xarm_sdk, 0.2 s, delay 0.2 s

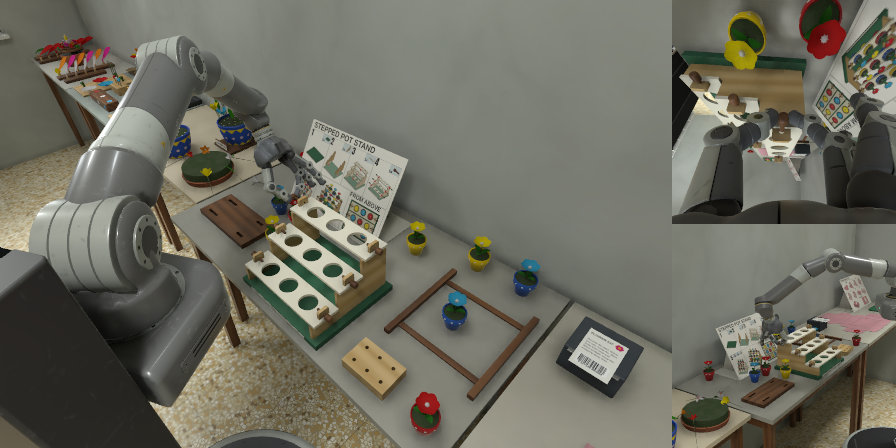R 681 52 181, -25 -45 -86, 88 -48 0, 10, tips 0 -19 175, 30 94 176, 0 15 178, -30 94 176. Base. Camera -200 -419 856, 72 28 -63, 31 -95 -6
arm.set_servo_cartesian([681.1, 51.6, 181.1, 179.9, 31.0, 61.3])
arm.set_gripper_position(56)
arm.move_thumb(0.0, -18.6, 175.2)
arm.move_index(30.3, 94.3, 176.3)
arm.move_middle(0.0, 14.7, 177.8)
arm.move_ring(-30.3, 94.2, 176.3)
base.move(0.0, 0.0, 0.0)

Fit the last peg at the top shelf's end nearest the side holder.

arm.set_servo_cartesian([676.9, 45.3, 182.2, 179.9, 31.0, 61.3])
arm.set_gripper_position(0)
arm.move_thumb(0.0, -5.4, 170.3)
arm.move_index(30.3, 94.2, 176.3)
arm.move_middle(0.0, -7.3, 167.8)
arm.move_ring(-30.3, 94.3, 176.3)
